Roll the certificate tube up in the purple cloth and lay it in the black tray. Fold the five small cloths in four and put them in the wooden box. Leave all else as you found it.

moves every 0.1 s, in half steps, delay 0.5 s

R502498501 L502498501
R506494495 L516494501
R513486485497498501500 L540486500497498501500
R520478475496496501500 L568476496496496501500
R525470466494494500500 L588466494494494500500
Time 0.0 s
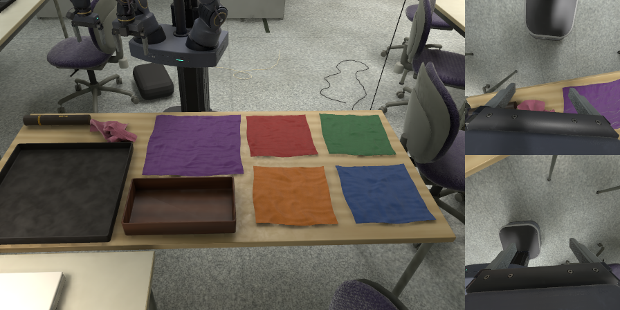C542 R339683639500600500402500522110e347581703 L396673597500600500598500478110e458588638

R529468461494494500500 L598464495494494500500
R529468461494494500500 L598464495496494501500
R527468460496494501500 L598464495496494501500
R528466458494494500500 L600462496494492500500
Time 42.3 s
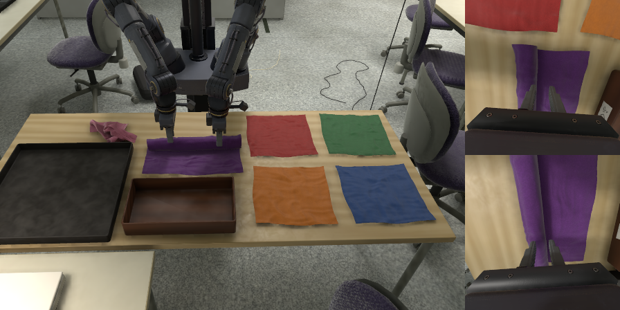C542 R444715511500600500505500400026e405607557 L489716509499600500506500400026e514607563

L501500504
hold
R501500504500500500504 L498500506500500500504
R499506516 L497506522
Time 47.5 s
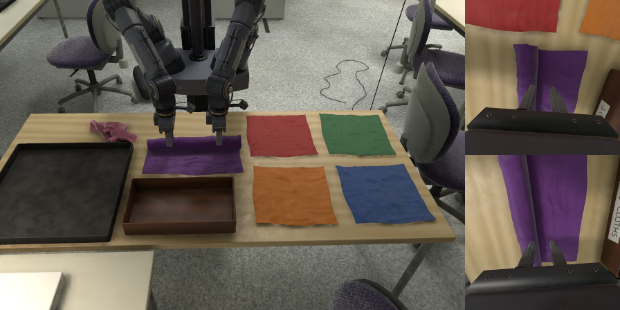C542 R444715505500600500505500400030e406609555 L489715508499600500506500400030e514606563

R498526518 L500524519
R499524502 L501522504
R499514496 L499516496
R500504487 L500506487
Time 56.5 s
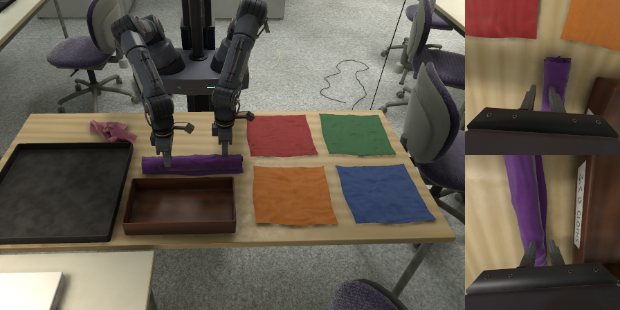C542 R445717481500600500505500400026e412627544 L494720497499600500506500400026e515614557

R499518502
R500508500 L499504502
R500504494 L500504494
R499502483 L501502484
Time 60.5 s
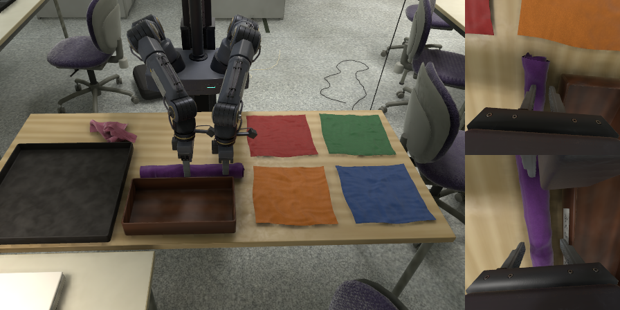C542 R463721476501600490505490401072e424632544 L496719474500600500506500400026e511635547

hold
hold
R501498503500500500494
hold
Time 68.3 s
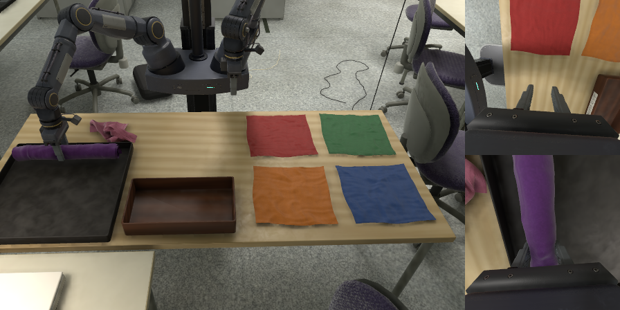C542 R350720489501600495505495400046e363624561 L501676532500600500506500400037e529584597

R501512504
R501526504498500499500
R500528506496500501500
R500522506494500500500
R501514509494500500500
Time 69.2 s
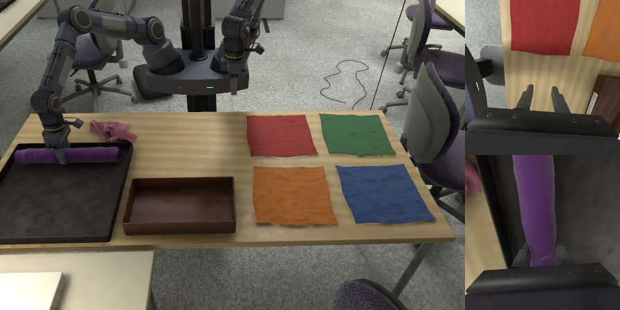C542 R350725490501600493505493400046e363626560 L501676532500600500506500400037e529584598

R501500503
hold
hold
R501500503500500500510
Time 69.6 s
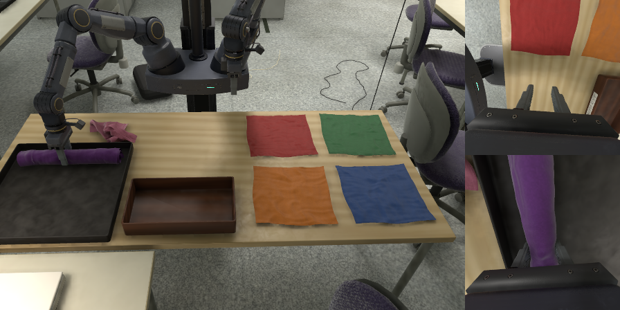C542 R350727491501600490505490401046e361625561 L501676532500600500506500400037e529584598

R501498503500500500524
hold
hold
hold
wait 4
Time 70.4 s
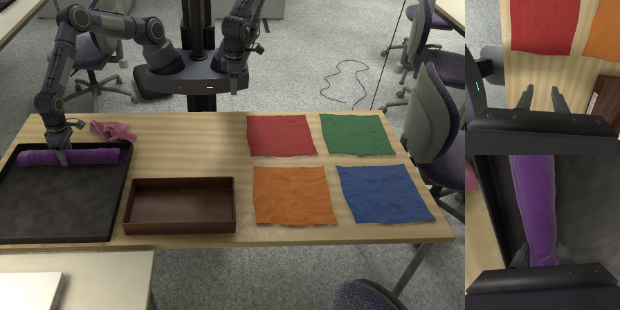C542 R350727491501600490505490401051e361625562 L501676532500600500506500400037e529584598

R501478503
R501456504502500501500
R500436506
R501426511502500501500
R502426521504500501500
R502430534504500499500
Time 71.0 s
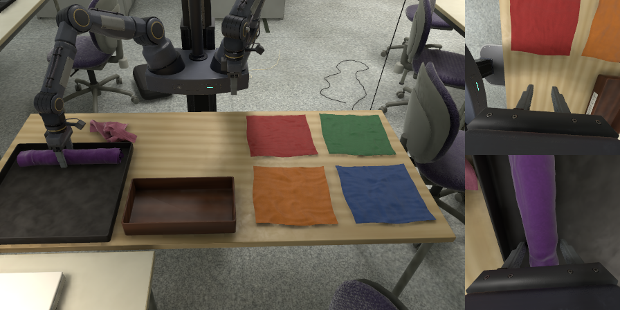C542 R350727491501600490505490401070e361625562 L501676532500600500506500400037e529584598

R500440548506500500500
R498442560506500500500
R499446565506500500500
R499444565504500499500
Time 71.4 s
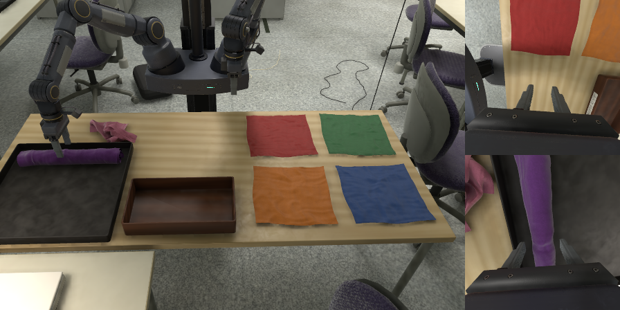C542 R350716492501600491505491401070e362619565 L501676532500600500506500400037e529584598

R499446563506500500500
R500448561
R501458551504500501500
R499470535504500501500
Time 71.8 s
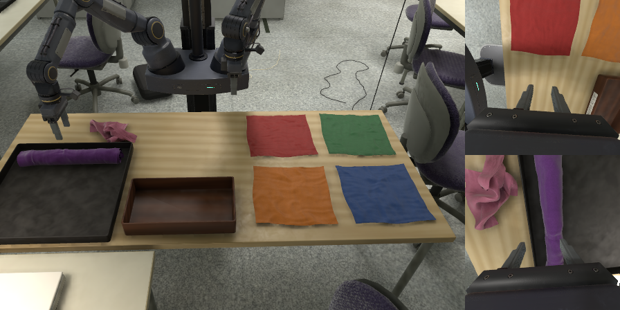C542 R350703501501600495505495400070e363609573 L501676532500600500506500400037e529584598

R500484519
hold
hold
hold
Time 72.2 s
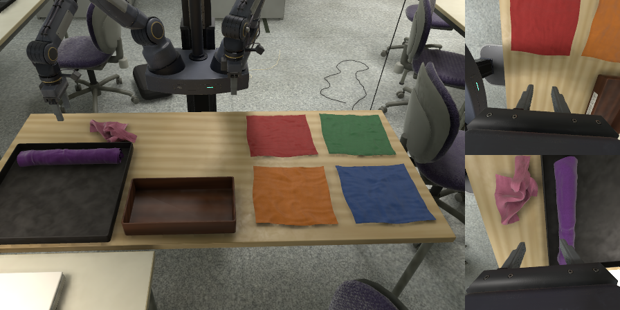C542 R350692514501600498505498400070e365599584 L501676532500600500506500400037e529584598

hold
L477506505500502500500
L451514508500506500500e474500483
L423522511500508500500
L408526511500510500497
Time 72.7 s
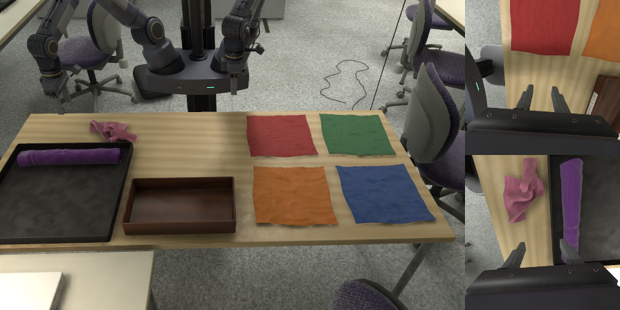C542 R350688519500600500505500400070e366596588 L501676532500600500506500400037e529584597

L402528513500510500497
L404528512500510500500
R501498503 L402528513499510502500
L403528514499510502500
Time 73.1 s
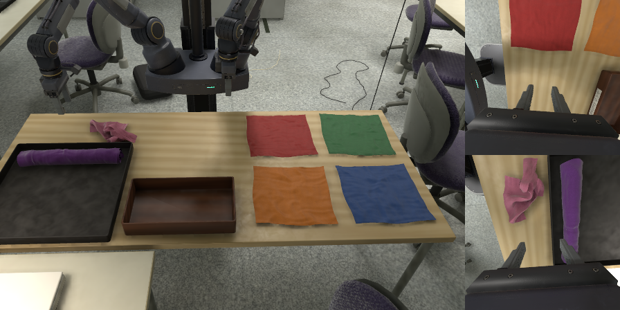C542 R350688519500600500505500400070e366596588 L494678533500600500503500400037e527584596

L403528514499510502500
L403526514500510500500
L404526512498510499500
L403528514497510501500
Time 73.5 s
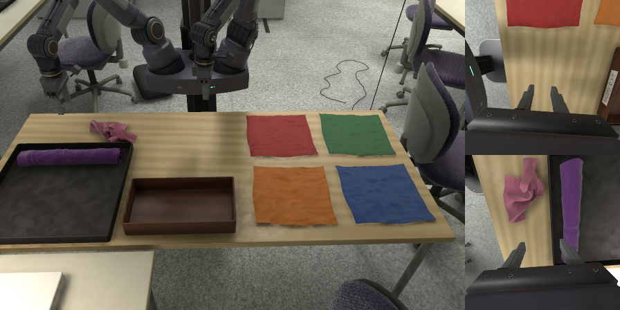C542 R349688519500600500505500400070e366596588 L474684535500600501496501400034e517586589

L403528514499510502500
L404526512499510502500
L404528512499510502500
L403528514499510502500
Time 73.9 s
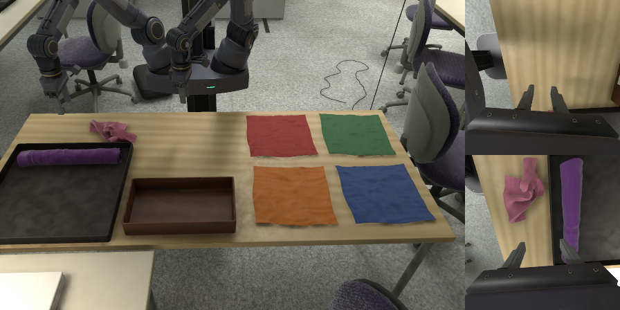C542 R349688519500600500505500400070e366596588 L455689537500600501489501401034e505590582

L403528514500510500500
L405530514500510500500
L407534515499508502500
L409538515
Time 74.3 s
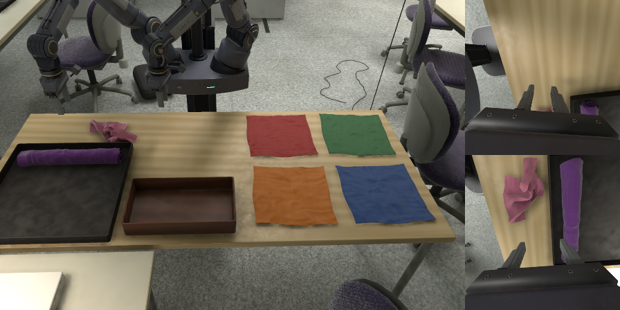C542 R349688519500600500505500400070e366596588 L432696539500600500481500402034e490596577

L409542515
L415544517
L433536514
L455526511
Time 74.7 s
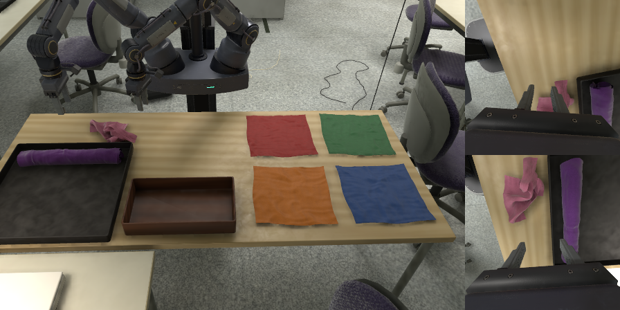C542 R349688519500600500505500400070e366596588 L411703542500600501474501403034e474605574

L477512505
hold
hold
hold
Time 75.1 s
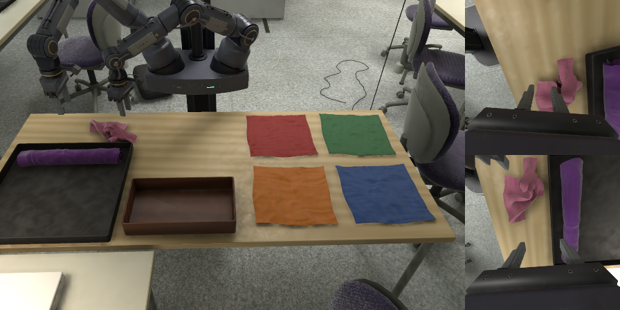C542 R349688519500600500505500400070e366596588 L392712545500600501473501404034e459619575

hold
L499522496
L498546493
L499556496
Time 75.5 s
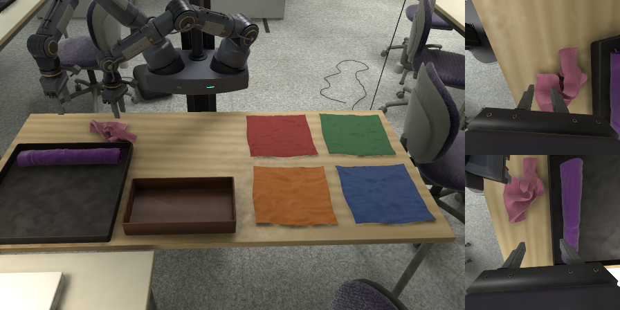C542 R349688519500600500505500400070e366596588 L388715546500600501473500404034e453625576

L500552500
L501540503
L501530503
L502520501
L502512501
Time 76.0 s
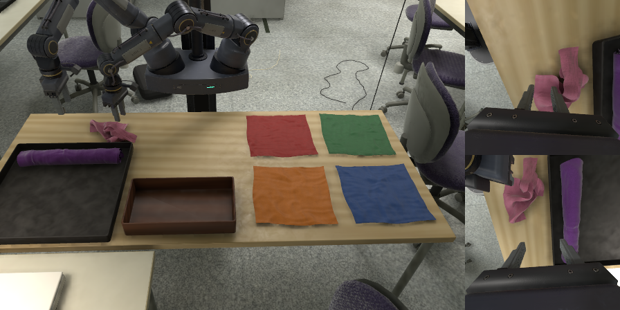C542 R349688519500600500505500400070e366596588 L387718545500600500473500404034e452628575

L501506503
L501504503
L501502503500502500492
hold
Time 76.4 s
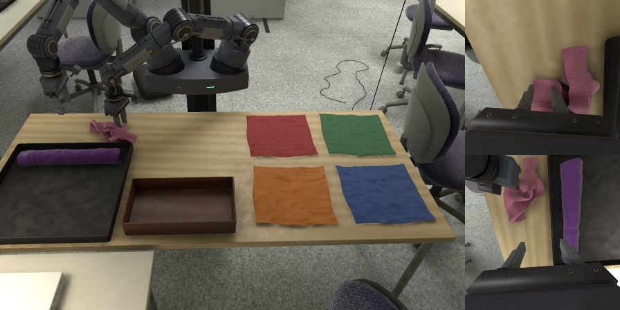C542 R349688519500600500505500400070e366596588 L387729545500600501473500404034e450633574

hold
hold
hold
hold
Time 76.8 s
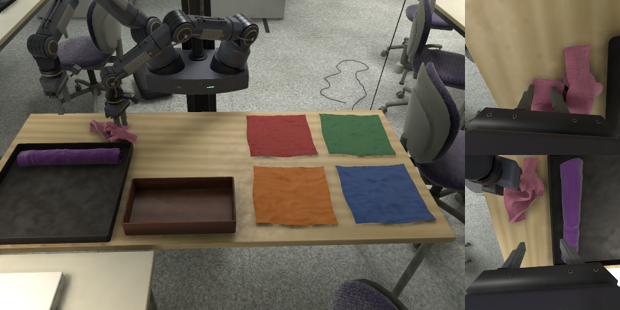C542 R349688519500600500505500400070e366596588 L387730544499600500473500404033e450634574

L503502503500500500493
L502502501
L502502501500500500493
L501502498
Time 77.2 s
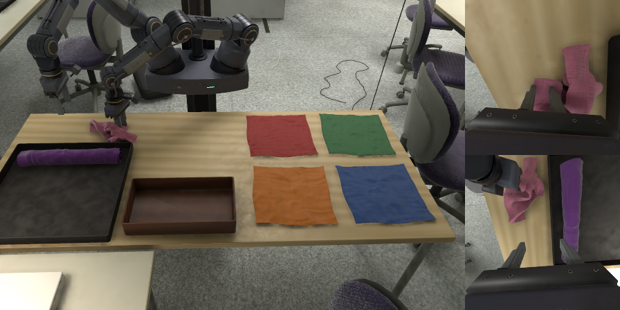C542 R349688519500600500505500400070e366596588 L387730544499600500473500404026e450634574

L501502498500500500494
L501502498
L501502498500500500495
hold
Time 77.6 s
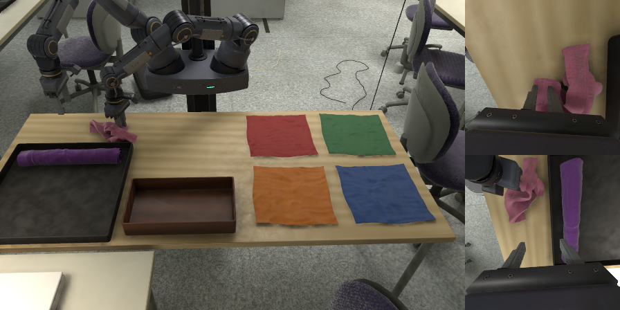C542 R349688519500600500505500400070e366596588 L387730544499600500473500404014e450635574

L503502499
L501502496
hold
hold
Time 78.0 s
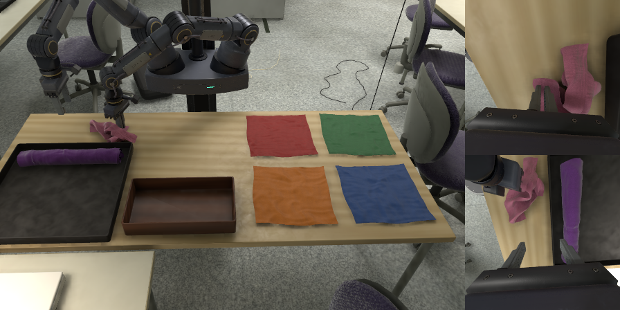C542 R349688519500600500505500400070e366596588 L387730544500600500473500404000e450635573

hold
hold
L502500501
hold
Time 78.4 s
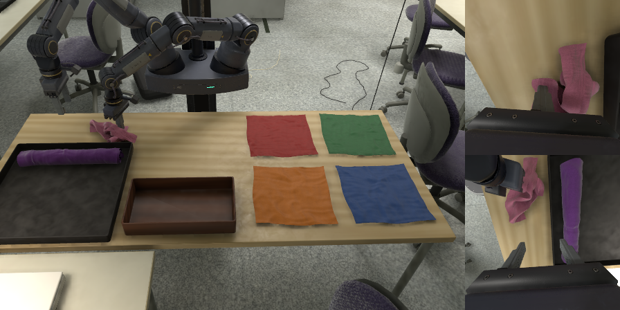C542 R349688519500600500505500400070e366596588 L386730543500600500473500404000e450636573

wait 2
L504490501
L504478501500500500524
L501472503
L501474504500500500540
L501480504
L503488505
hold
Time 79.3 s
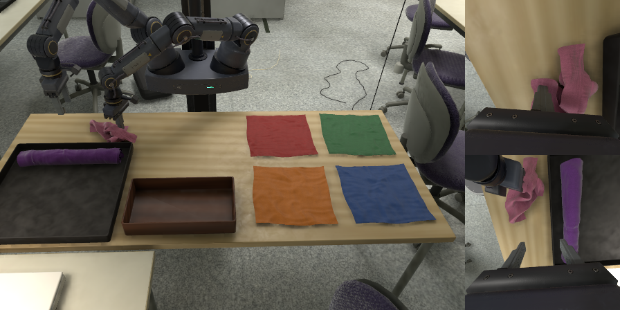C542 R349688519500600500505500400070e366596588 L387729542500600500473500404000e450636573

hold
hold
L501516496500500500497
L500532494
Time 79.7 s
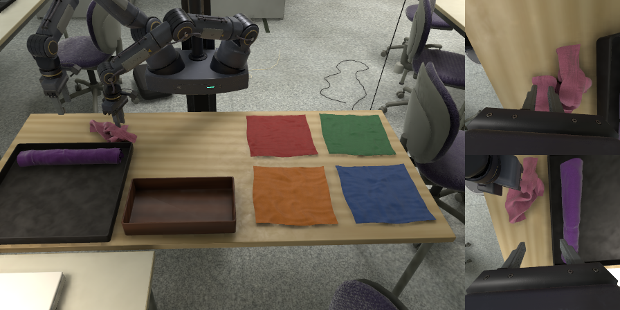C542 R349688519500600500505500400070e366596588 L387725543500600500473500404029e451633574

L501530496
L501516498
L502508501
L502506501
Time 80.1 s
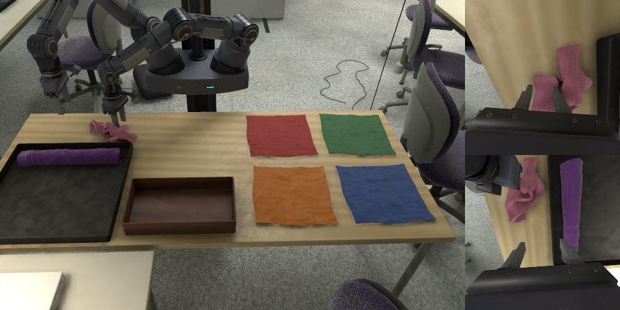C542 R349688519500600500505500400070e366596588 L387725543500600501473500404040e451632574

hold
L501504503500500500493
hold
hold
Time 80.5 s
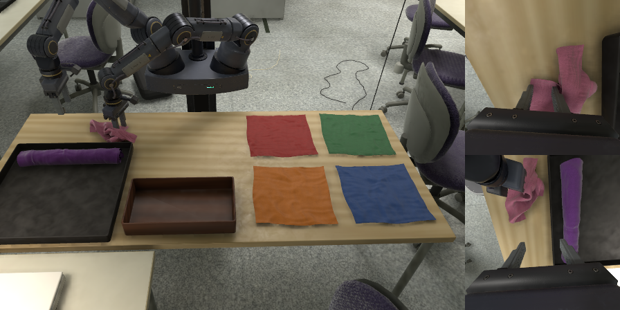C542 R349688519500600500505500400070e366596588 L386730542500600501473501404037e450637573

hold
L503504503500500500494
hold
hold
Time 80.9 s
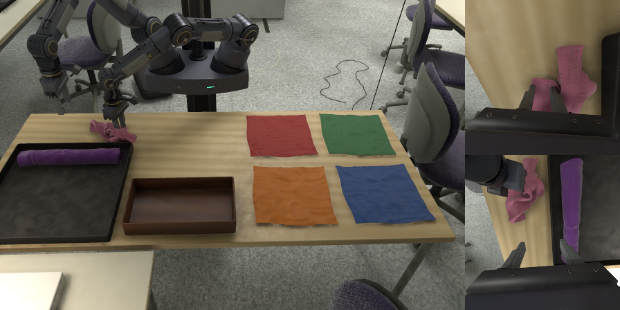C542 R349688519500600500505500400070e366596588 L386730542500600500473500404030e449637573

L503504503500500500494
hold
hold
L501504503500500500493
hold
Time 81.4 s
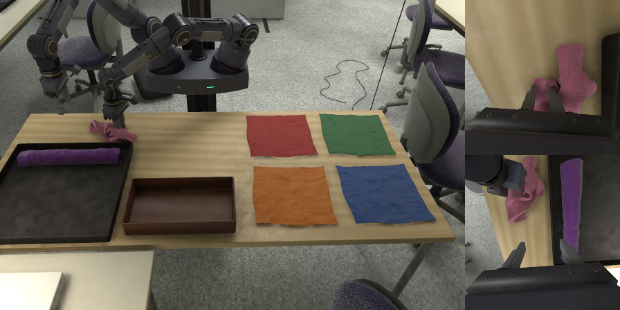C542 R349688519500600500505500400070e366596588 L386730542500600500473500404024e449637573

hold
hold
L503504503500500500496
hold
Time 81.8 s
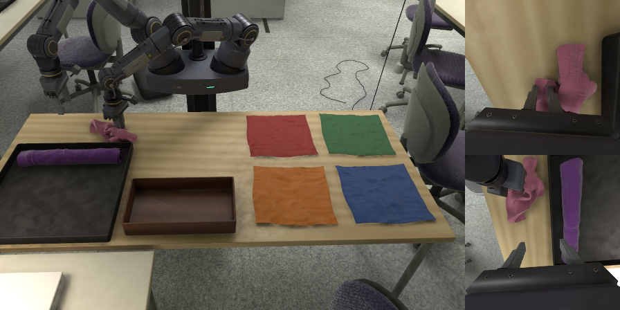C542 R349688519500600500505500400070e366596588 L386730542500600500473500404019e449637573

hold
L503504503500500500495
hold
hold
hold
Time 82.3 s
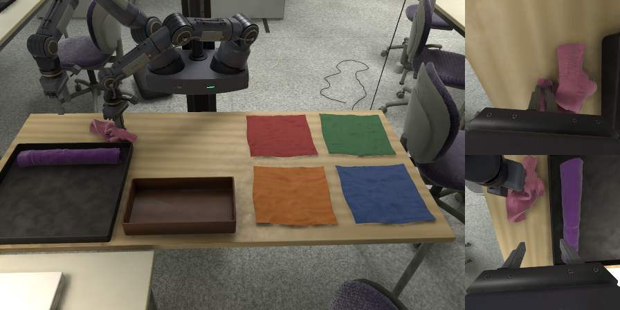C542 R349688519500600500505500400070e366596588 L386730542500600500473500404007e449637573

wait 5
L503502503
L503500503
hold
hold
L508488507
L515476511
L524466512
L534466513500498500500
L543474511500492500500
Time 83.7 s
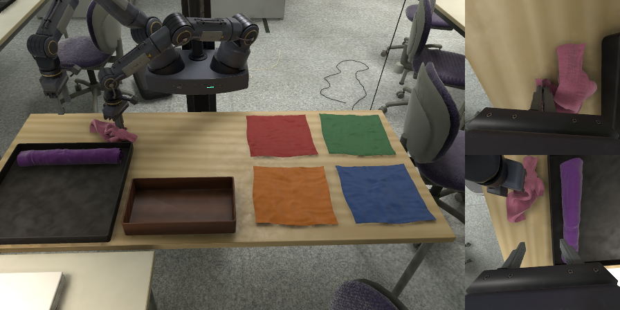C542 R349688519500600500505500400070e366596588 L386730542500600500473500404002e449637573

L549484509500486500500
L554492509500484500500
L556496509500484500500
L556496509502484501500
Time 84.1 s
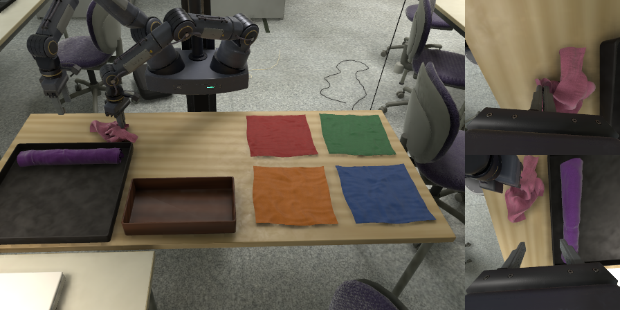C542 R349688519500600500505500400070e366596588 L388728543500600500473500404002e452631573

L556496507500484500500
L556496507500484500500
L558496508500484500500
L556496507500484500500
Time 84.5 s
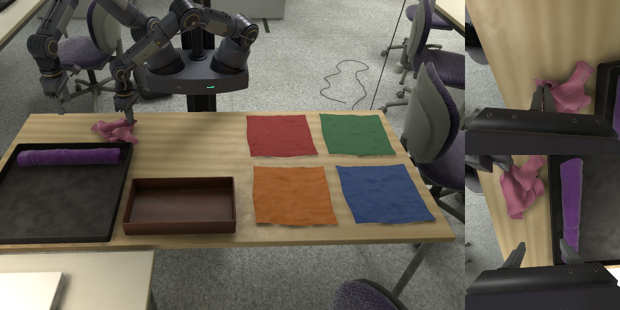C542 R349688519500600500505500400070e366596588 L397723545500600500480500402002e458621573

L555496507501484498500
L544498507501488498500
L532498506500492500500
L518498503
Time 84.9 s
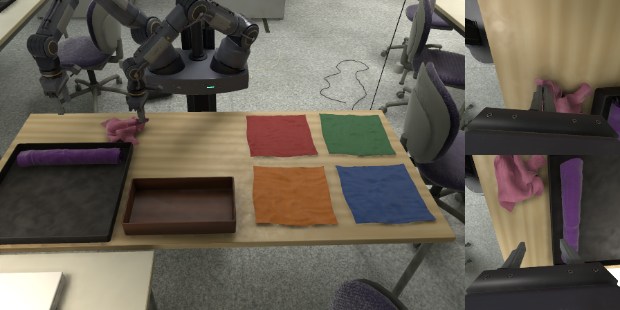C542 R349688519500600500505500400070e366596588 L410723546499600500493500400002e465614573

L508498502500498500500
hold
hold
hold
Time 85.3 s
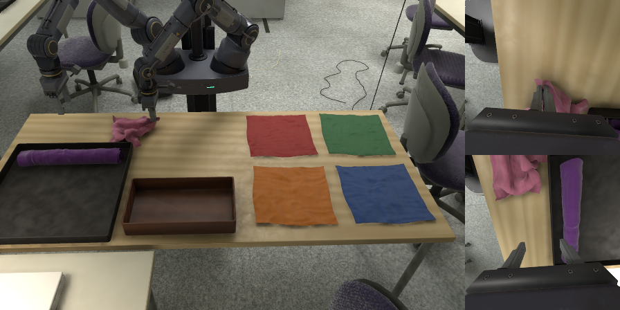C542 R349688519500600500505500400070e366596588 L421722548500600500503500400002e470608574

R514506517500502500497
R527516534500506500500
R541524551500508500500
R548528559500510500500
R555532564500512500486
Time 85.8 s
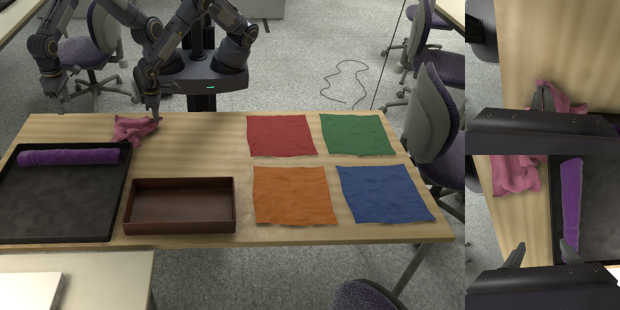C542 R349688519500600500505500400070e366596588 L423722548500600500506500400002e472607574

R555532564500512500479
R553532565500512500500
R551532564500512500493
R554536561501510498500
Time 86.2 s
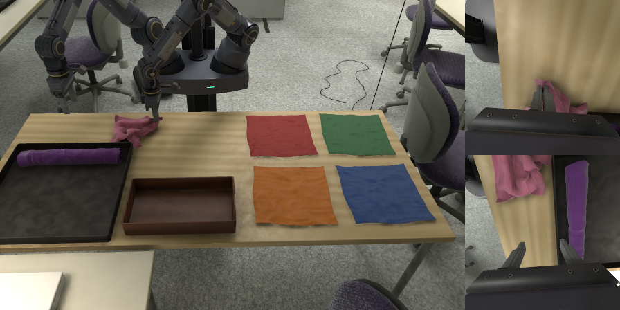C542 R354692525500600500502500400067e367593591 L423722548500600500505500400002e472607574

R553540559501510498500
R550544554500508500500
R550546547
R540540533
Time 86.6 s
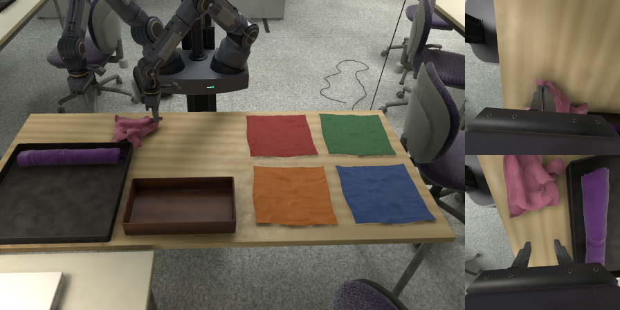C542 R365699538500600500493500400046e370589597 L423722548500600500505500400002e472607574

R527532521
R513520511
R505508504
hold
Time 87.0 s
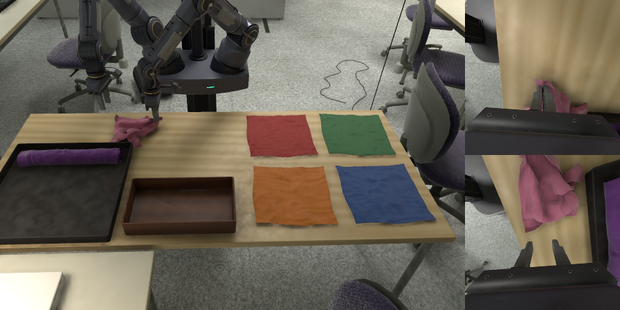C542 R374706548501600500486500401039e372588599 L423722548500600500505500400002e472607574

hold
hold
R511520506500490500494e490514480
R518542510500480500500
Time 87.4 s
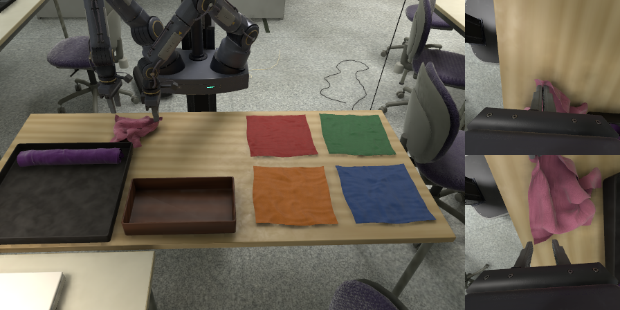C542 R381714554500600500486500401039e372589595 L423722548500600500505500400002e472607574

R516554509500484500500
R509548505
R503542503
R501532503
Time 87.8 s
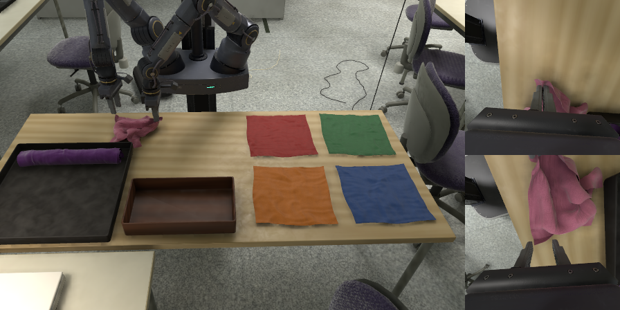C542 R381715554500600500486500401039e372589594 L423722548500600500505500400002e472607574

R499518502
R501512503
R502506501
R502506501
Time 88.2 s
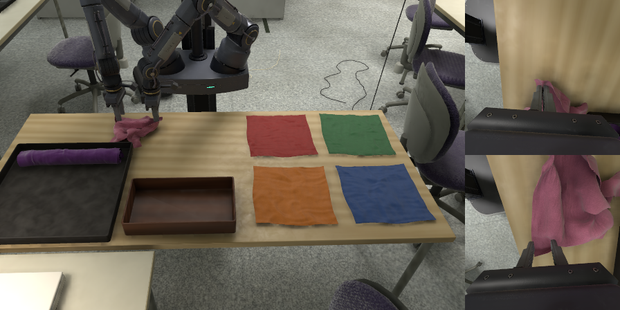C542 R384726556501600500495500400033e371595585 L423722548500600500505500400002e472607574

hold
R501502503500500500494
hold
hold
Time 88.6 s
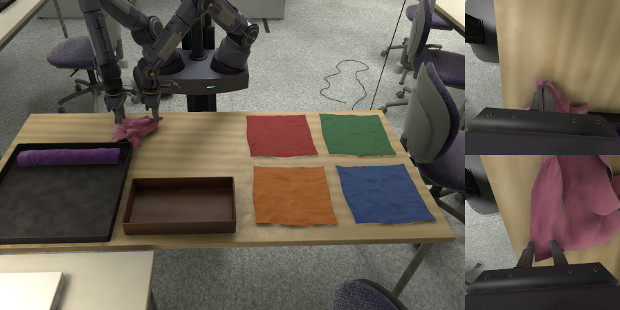C542 R384730556501600500495500400033e371598579 L423722548500600500505500400002e472607574

hold
hold
hold
R501502503500500500494
hold
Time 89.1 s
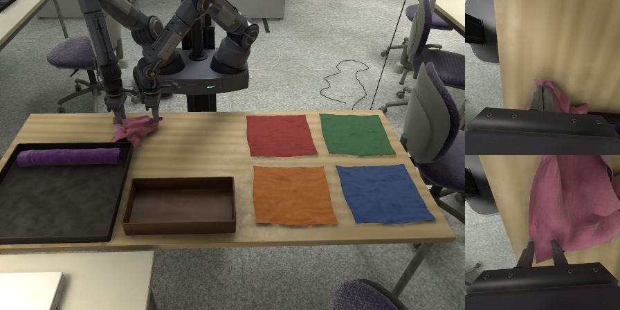C542 R384731555500600500495500400033e372598579 L423722548500600500505500400002e471607574

hold
R501502503502500501494
hold
hold
hold
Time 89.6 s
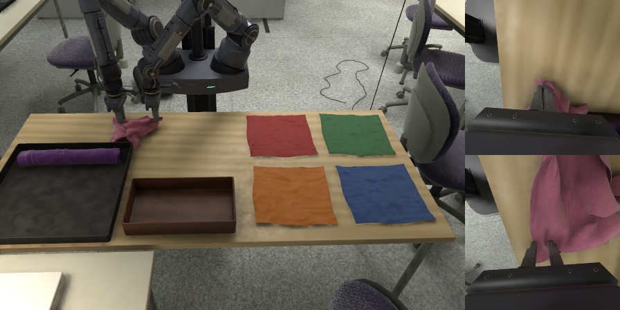C542 R384731555500600500495500400023e372598579 L423722548500600500505500400002e471607574

R501502503500500500494
hold
hold
hold
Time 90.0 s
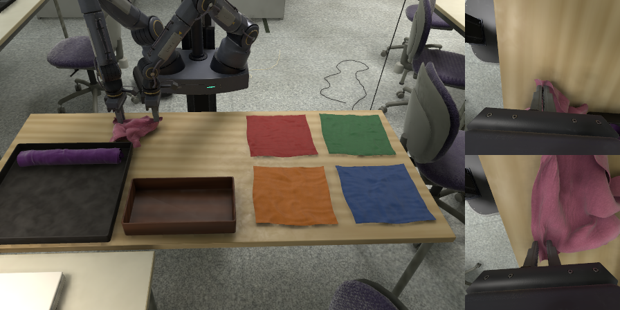C542 R384731555500600500495500400016e372598579 L423722548500600500505500400002e472607574

R501502503500500500497
hold
hold
hold
R501502503500500500495
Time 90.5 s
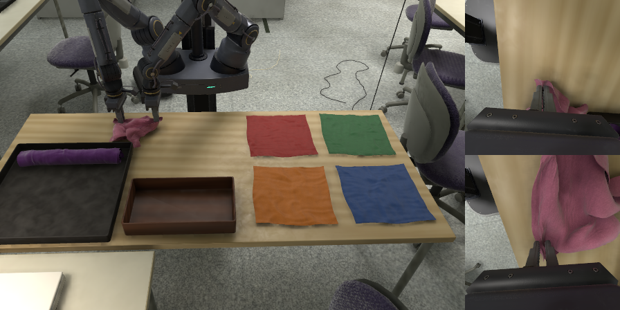C542 R384731555500600500495500400011e372598579 L423722548500600500505500400002e472607574

hold
hold
hold
hold
hold
